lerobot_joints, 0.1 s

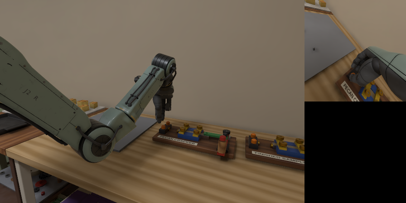R joints 19 33 97 21 -102 -29, 689 -122 94, -5 -2 -100, 94 34 -5, 22, tips 20 36 148, 31 77 150, 8 76 150, -13 49 80. Torso joints 582. Base. Camera -17 -432 362, 87 43 -24, 44 -90 0
{"j1.pos": 19.1, "j2.pos": 33.4, "j3.pos": 97.0, "j4.pos": 20.9, "j5.pos": -101.8, "j6.pos": -29.4, "grip.pos": 19, "thumb_x.pos": 19.5, "thumb_y.pos": 35.6, "thumb_z.pos": 148.3, "index_x.pos": 31.0, "index_y.pos": 76.6, "index_z.pos": 149.8, "middle_x.pos": 7.9, "middle_y.pos": 76.4, "middle_z.pos": 149.6, "ring_x.pos": -13.4, "ring_y.pos": 48.5, "ring_z.pos": 79.7, "t1.pos": 581.6, "forward.pos": 0.0, "left.pos": 0.0, "turn_left.pos": 0.0}

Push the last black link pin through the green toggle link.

{"j1.pos": 14.3, "j2.pos": 31.1, "j3.pos": 101.2, "j4.pos": 19.6, "j5.pos": -102.7, "j6.pos": -26.0, "grip.pos": 19, "thumb_x.pos": 19.6, "thumb_y.pos": 35.6, "thumb_z.pos": 148.3, "index_x.pos": 31.0, "index_y.pos": 77.1, "index_z.pos": 149.8, "middle_x.pos": 7.9, "middle_y.pos": 76.4, "middle_z.pos": 149.6, "ring_x.pos": -13.4, "ring_y.pos": 48.6, "ring_z.pos": 79.3, "t1.pos": 581.6, "forward.pos": 0.0, "left.pos": 0.0, "turn_left.pos": 0.0}
